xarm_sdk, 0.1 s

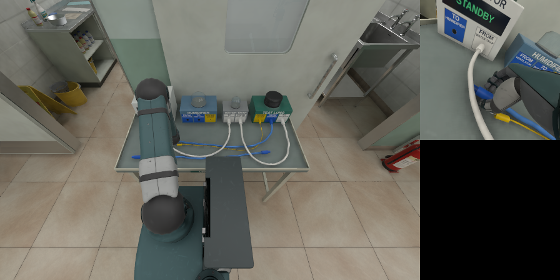R 187 -522 17, 25 -6 -97, -13 -99 2, 29, tips 15 25 124, 24 68 125, 6 68 125. Base. Head -90 54. Camera -60 100 885, 0 -58 -81, -100 0 0
arm.set_servo_cartesian([187.0, -522.5, 17.0, 178.6, -14.6, -6.9])
arm.set_gripper_position(253)
arm.move_thumb(15.1, 24.9, 123.9)
arm.move_index(23.6, 68.3, 125.4)
arm.move_middle(6.5, 68.5, 125.4)
base.move(0.0, 0.0, 0.0)
head.move(-89.9, 54.4)

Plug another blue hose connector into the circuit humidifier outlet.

arm.set_servo_cartesian([187.0, -522.6, 13.9, 178.5, -14.7, -6.9])
arm.set_gripper_position(186)
arm.move_thumb(15.3, 28.1, 124.5)
arm.move_index(23.6, 63.3, 125.4)
arm.move_middle(6.5, 63.5, 125.4)
base.move(-0.2, 0.0, 0.0)
head.move(-89.8, 54.4)
